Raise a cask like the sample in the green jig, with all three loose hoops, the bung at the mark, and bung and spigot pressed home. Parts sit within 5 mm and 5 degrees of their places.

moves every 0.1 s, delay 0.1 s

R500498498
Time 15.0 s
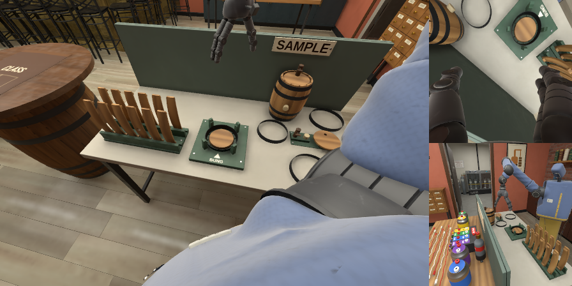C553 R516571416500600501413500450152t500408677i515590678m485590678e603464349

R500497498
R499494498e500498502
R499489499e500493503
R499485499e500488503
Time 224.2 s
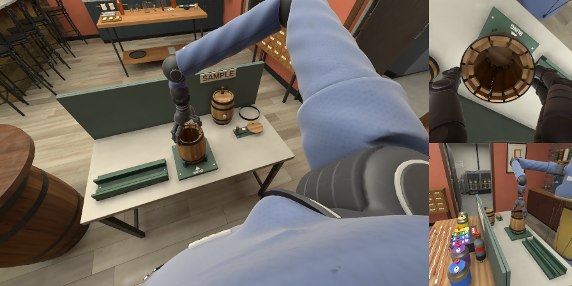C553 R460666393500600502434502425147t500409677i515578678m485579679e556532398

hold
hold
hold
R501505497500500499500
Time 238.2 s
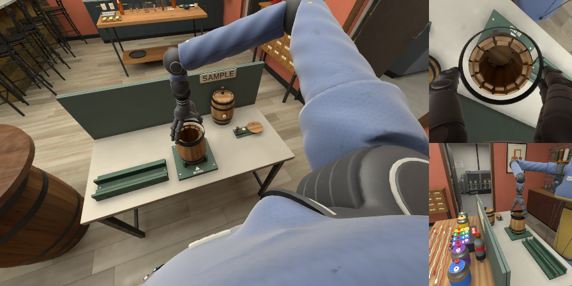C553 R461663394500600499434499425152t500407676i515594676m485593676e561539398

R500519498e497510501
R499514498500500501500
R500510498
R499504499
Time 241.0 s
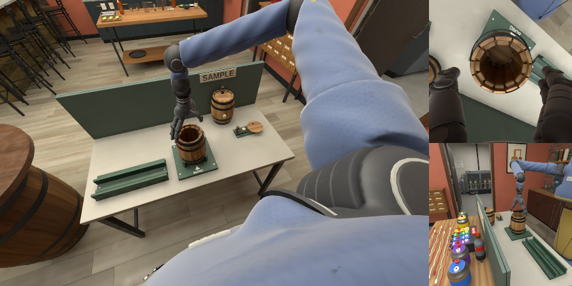C553 R461658394499600499434499425152t500408676i515592677m485591677e562535397

Rt500502500i500487500m500487500
R500498499i500488500m500489500
Rt500505500i500488500m500488500
Rt500511500i500488500m500488500
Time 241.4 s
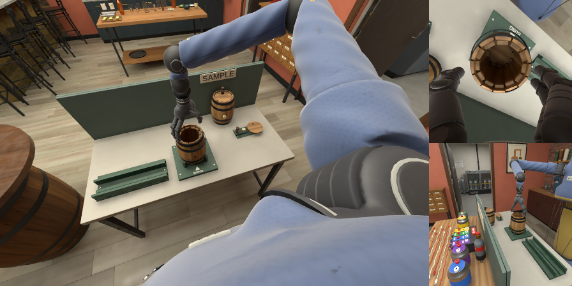C553 R461659394499600499434499425141t500412676i515576678m485576678e563535397

R500498498t500512500i500488500m500488500
Rt500511500i500488500m500488500
R500498499t500509500i500488500m500488500
Rt500509500i500488500m500488500
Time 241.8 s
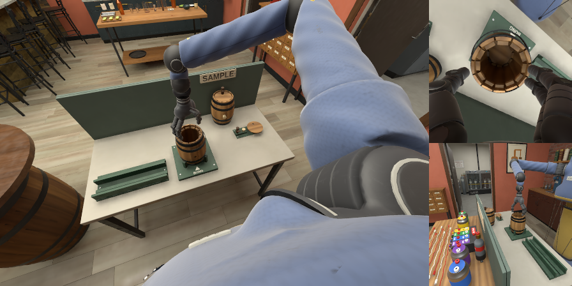C553 R461658394499600499434499425113t500426677i515562678m485561678e563535397

Rt500509500i500488500m500488500
Rt500510500i500488500m500488500
Rt500510500i500488500m500488500
Rt500511500i500488500m500488500
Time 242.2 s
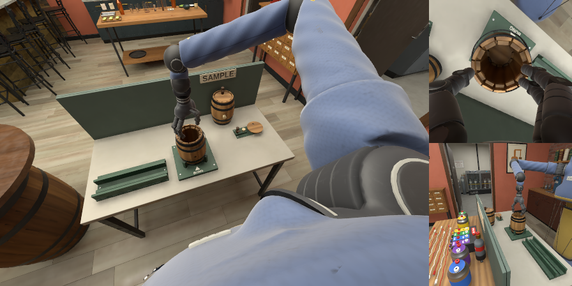C553 R461658394499600499434499425088t500437677i515548678m485547678e563535397

Rt500511500i500488500m500488500
Rt500510500i500488500m500489500
Rt500511500i500495500m500495500
Rt500512500i500495500m500495500
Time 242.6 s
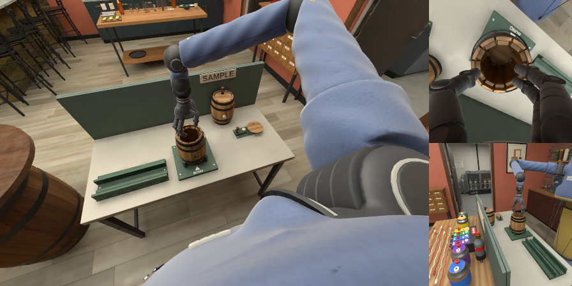C553 R461658394499600499434499425062t500450677i515534678m485534678e563535397

Rt500512500i500497500
Rt500512500
Rt500505499i500495499m500495499
Rt500501500i500499500m500499500
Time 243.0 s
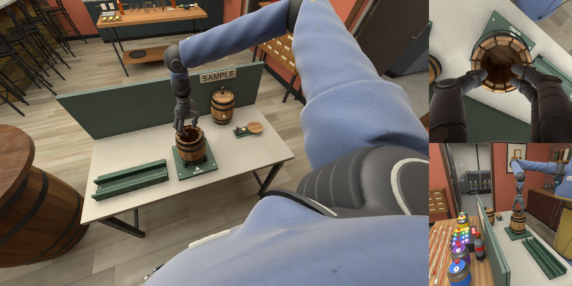C553 R461658394499600499434499425044t500464677i515531678m485531678e563535397

R496498497500503501500t500504499i500498499m500498499
R491499494498509504500t500512497i500493498m500493498
R484500492496516508500t500503500i500501500m500502500
R478500490494523511500i500503501
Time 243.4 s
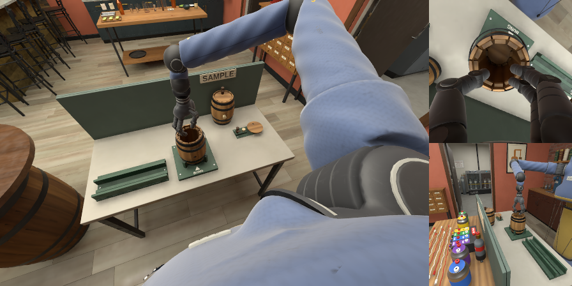C553 R459659393495600497427495431033t500471675i515526677m485526677e565538397

R475502488493526512500
R474504488491527513500e522525498
R479512490492521510500
R488522494495511506500
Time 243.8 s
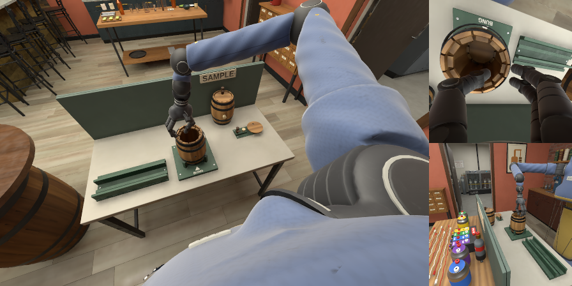C553 R448660388477597492410475464040t500468676i515531678m485530678e571547397

R495527497498504503500
R497525498
R497520497
R496515497t500501500i500499500
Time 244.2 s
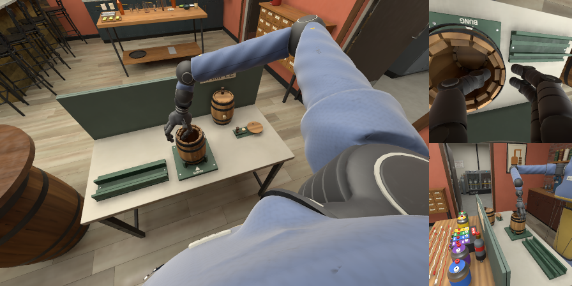C553 R445672387473596490409471470040t500468676i515531678m485530678e571555397

R497509497t500509500i500491500m500492500e497505501
Rt500512500i500488500m500489500
Rt500512500i500488500m500489500
Rt500507500i500494500
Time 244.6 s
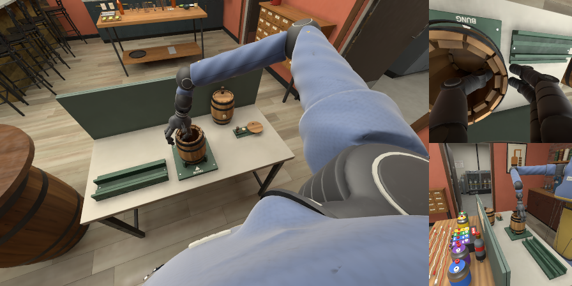C553 R445674387473596490409471470024t500477676i515522678m485523678e570555397

Rt500503499i500497499m500498499
Rt500506497i500495498m500495498
Rt500510496i500492497m500493497
Rm500493498
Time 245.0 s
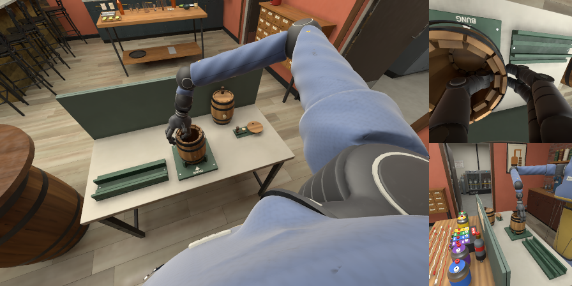C553 R445674387473596490409471470012t500484675i515517677m485518677e570555397

Ri500493498m500494499
Rt500506498
Ri500493498
Rt500507498m500494498
Ri500493498
hold
Ri500492498m500493498
Rt500507497
hold
Ri500492497
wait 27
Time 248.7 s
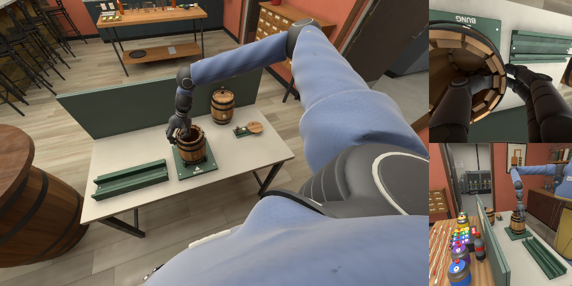C553 R445674387472596490409471470007t500486675i515515678m485516677e570555397

hold
hold
hold
hold
hold
Rt500505498i500494498m500495498
Rt500507498i500493498m500493498
Rt500507497i500492497
hold
Rt500508497
hold
hold
Rm500492497
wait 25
Rt500507497
hold
hold
hold
hold
hold
hold
hold
hold
hold
hold
hold
hold
hold
hold
hold
hold
hold
hold
hold
hold
R499502499
R499506499
R499508499
R499509498
R499507498i500491497
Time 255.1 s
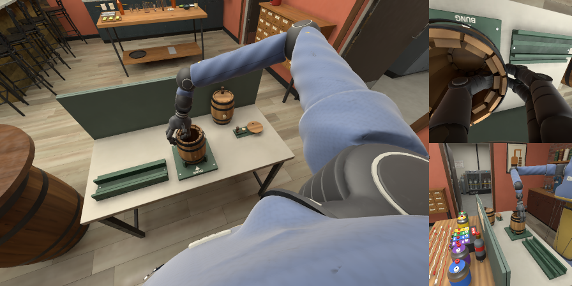C553 R444676387473596490409471470006t500487674i515516678m485516677e569557398

R499504498
Rt500506498
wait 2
R500501498
R500500498t500505499i500493498m500494498
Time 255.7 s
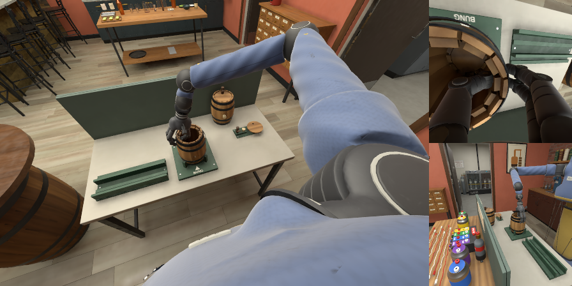C553 R444677387473596491409471470007t500486675i515516678m485516677e569557398

Rt500502499i500498499m500498499
R500500498t500499500i500501500m500501500
Rt500498500i500502500m500502500
Rt500497500i500502500m500503500
Rm500502500
Ri500501500
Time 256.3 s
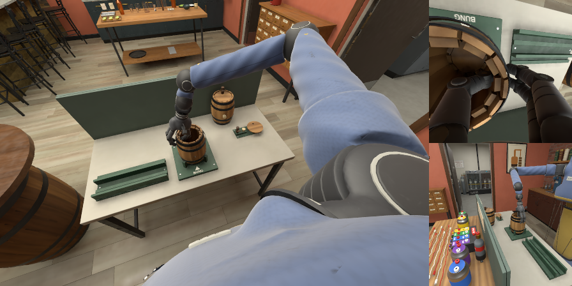C553 R444677387473596490409471470013t500483675i515519678m485519677e569557397

Rm500499500
Rt500495500i500504500m500503500
R500495499t500487501i500511500m500511500
R502492499t500487501i500511500
R503490499t500490501
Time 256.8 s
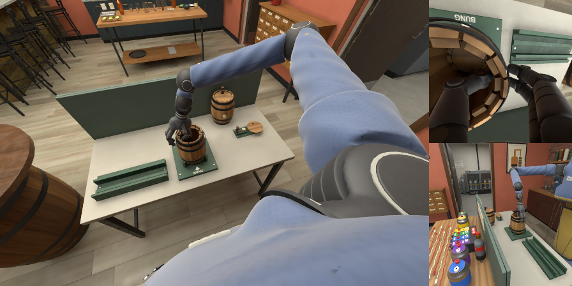C553 R445676387473596490409471470031t500473676i515527678m485527677e570557397

R503489500t500495501m500504501
R502481500
R502472500e507484499
R501464501501504500500e508480498
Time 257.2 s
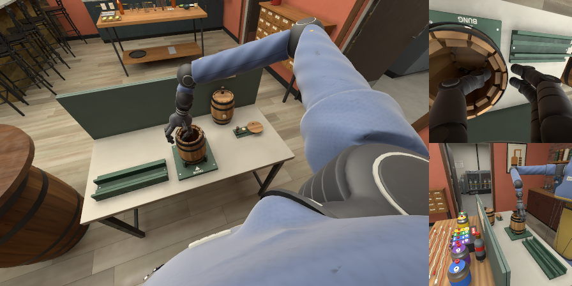C553 R446669388472596491409471470040t500468677i515530678m485531678e572553397

R500463504500511499500e506482498
R499476509500520498500e503492499
R498491514500528499500e503499500
R499507514500529500500
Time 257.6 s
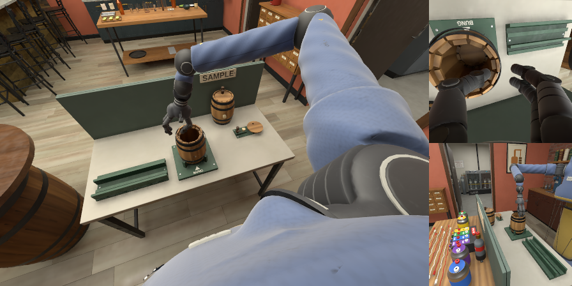C553 R446659392472596498404472495040t500468677i515530678m485531678e574548397

R499515512500526501500
R499525506501516500500
R499527501
R497523499
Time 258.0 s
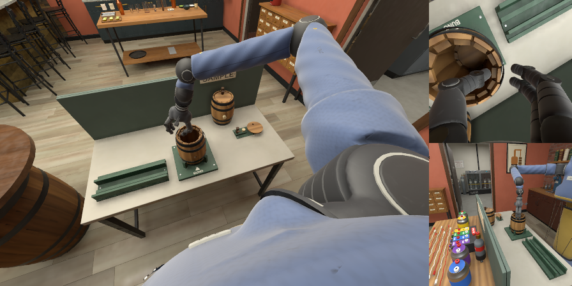C553 R445669396472596506406472519040t500468677i515530678m485531678e572555397

R496517499500500501500t500504500i500496500m500495500
R496508499t500505500i500495500e498505500
Rt500505500m500494500
Rt500505500i500495500m500494500
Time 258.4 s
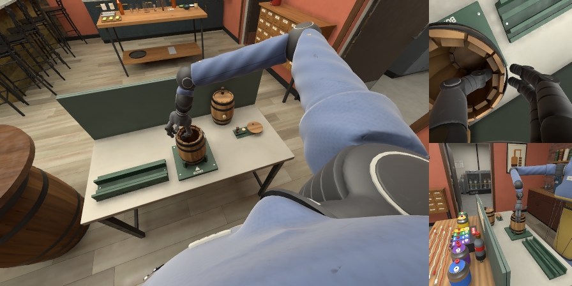C553 R444674396472596506406471519031t500473677i515526678m485526678e571557397

Rt500505500i500495500m500494500
Rt500505500i500495500m500494500
Rt500505500i500495500m500494500
Rt500505500i500495500m500494500
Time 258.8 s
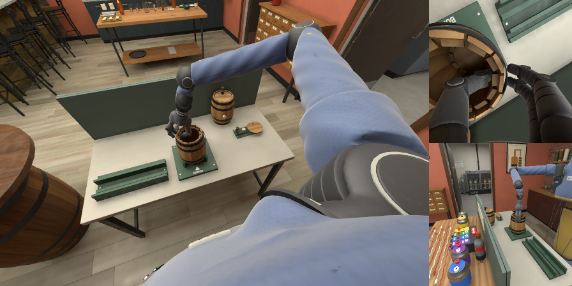C553 R444673396471596506406471519019t500478677i515521678m485519678e571557397

Rt500505500i500495500m500494500
Rt500501500i500495500m500499500
Rt500499500i500495500
Rt500502500i500499500m500497499
Rt500506498i500499499m500494498
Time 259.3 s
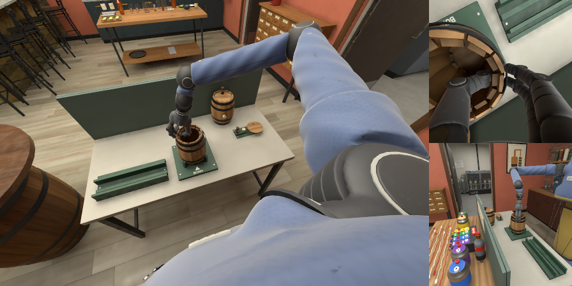C553 R444673396471596506406471519014t500480677i515517678m485517679e571557397

Rt500510496i500496498m500492497
Rt500513495i500492497m500489496
Rm500489496
Ri500492497m500489496
Rt500508497i500492497m500489496
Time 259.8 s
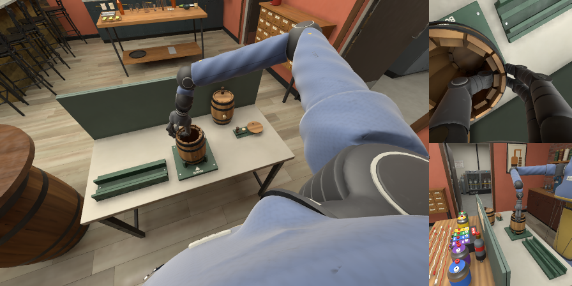C553 R444674396471595506406470519008t500485675i515515677m485516678e571557397

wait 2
R500501498
R499505498
R499507499
R500509498
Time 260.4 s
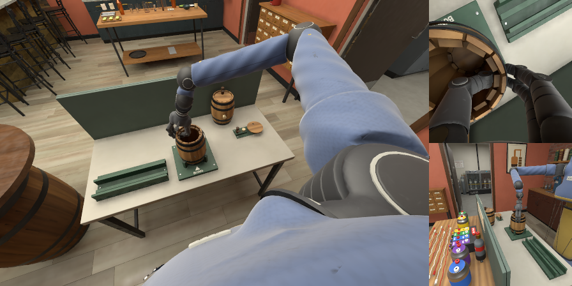C553 R443675397470595506407470519006t500486675i515515677m485516678e571558397

R501510498
R500509499
R499506499
hold
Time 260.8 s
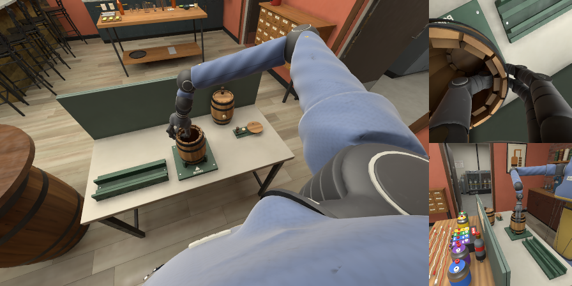C553 R443677396471596506406471519006t500486675i515515677m485515678e570560397

R500502499
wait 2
R500501499
R500500499t500504499i500494498m500492498
Rt500502499i500498499m500497499
Rt500499500i500501500m500501500
Rt500498500i500502500m500502500
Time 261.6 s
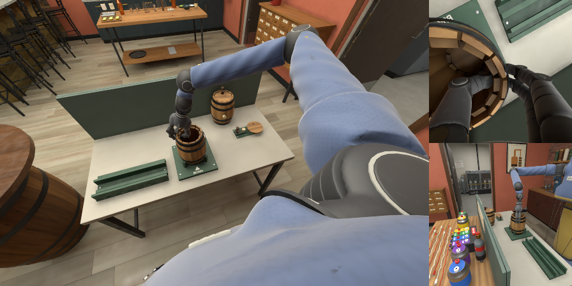C553 R443677396471596506406471519008t500485675i515516677m485516678e570560397

Rt500497500i500503500m500503500
R500498498i500503500m500503500
Rt500498500
Ri500501500m500502500
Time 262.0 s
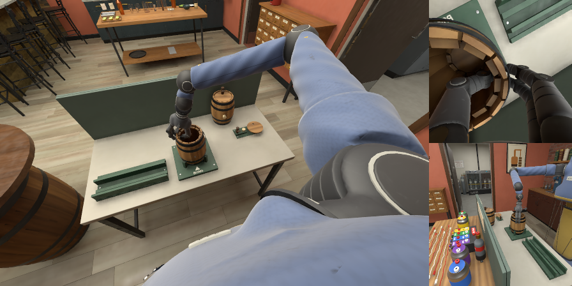C553 R443678396471596506406471519014t500482675i515519677m485519678e570560397

R500498499t500495501i500504501m500504500
R501496499t500487501i500511500m500511500
R502492498
R503489498t500491501i500508500
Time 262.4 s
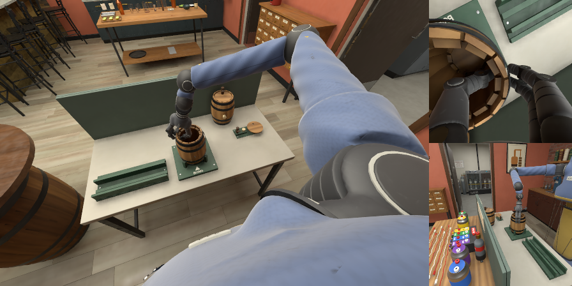C553 R444676396471596506406471519032t500472676i515527678m485527678e571559397

R503485498t500496500
R503476498e505487500
R502467497500498499500
R501465493500491499500i500501500
